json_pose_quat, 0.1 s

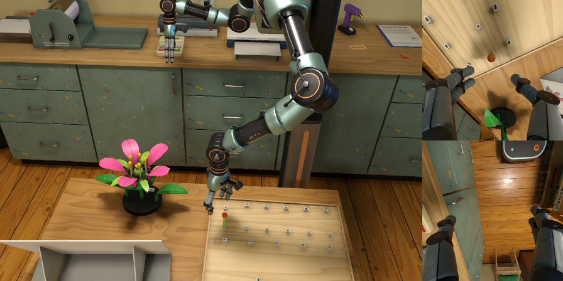R 480 -329 244, 0 0 -100, 0 100 0, 126, tips 0 -75 146, 12 74 147, -12 74 147. L 221 499 127, 1 -1 -100, 52 85 -1, 64, tips 0 41 146, 12 -40 147, -12 -40 146. Base. Camera 189 1410 1111, 5 -78 -62, -100 -6 0
{"right": {"position": [0.480, -0.329, 0.244], "rotation": [0.001, 0.000, -1.000, 0.000], "gripper": 0.126, "thumb": [0.000, -0.075, 0.146], "index": [0.012, 0.074, 0.147], "middle": [-0.012, 0.074, 0.147]}, "left": {"position": [0.221, 0.499, 0.127], "rotation": [0.005, 0.270, 0.963, -0.006], "gripper": 0.064, "thumb": [0.000, 0.041, 0.146], "index": [0.012, -0.040, 0.147], "middle": [-0.012, -0.040, 0.146]}, "base": [0.000, 0.000, 0.000]}

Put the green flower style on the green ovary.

{"right": {"position": [0.481, -0.330, 0.243]}, "left": {"position": [0.200, 0.508, 0.113], "rotation": [-0.001, 0.257, 0.966, 0.002]}}
